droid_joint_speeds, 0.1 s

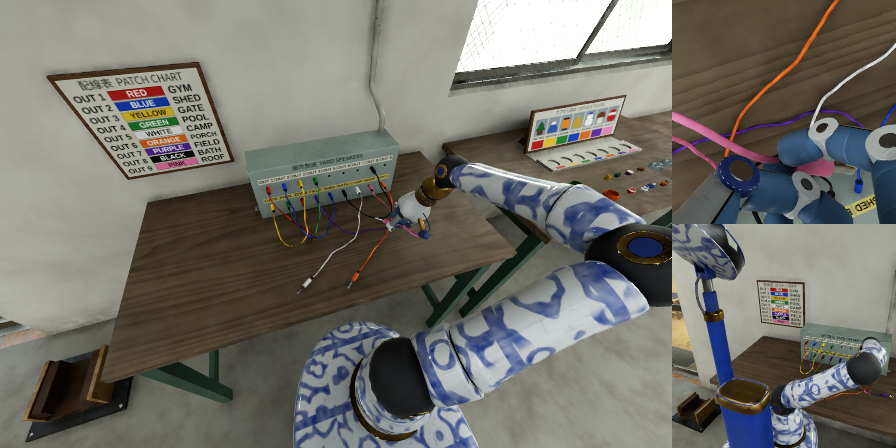R joints 98 52 84 114 -39 55 -48, 438 -187 131, 25 27 -93, 61 70 37, 14, tips 0 28 100, 8 0 130, -9 0 130. Torso joints 483. Base. Camera 15 128 705, 63 -19 -75, -29 -96 0

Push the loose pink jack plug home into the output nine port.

[-0.05, -0.23, -0.30, -0.32, 0.09, -0.17, 0.59, 1.00, 0.000, 0.000, 0.000, 0.000, 0.000, 0.000, 0.000, 0.000, 0.000, 0.000, 0.000, 0.000, 0.00]
